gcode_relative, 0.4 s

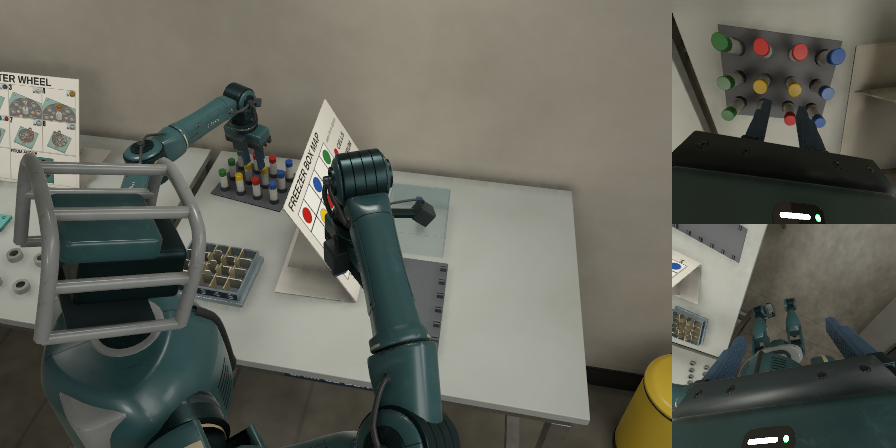R 328 -128 447, 0 0 -100, 0 -100 0, 110. L 462 668 101, 9 6 -99, 54 -84 0, 35. Base. Camera 37 -637 1122, 33 66 -68, 88 -47 -2

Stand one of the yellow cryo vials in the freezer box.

T2 G91 G1 X22.2 Y1.9 Z-2.8 A0.0 B-0.6 C0.0 S35.1
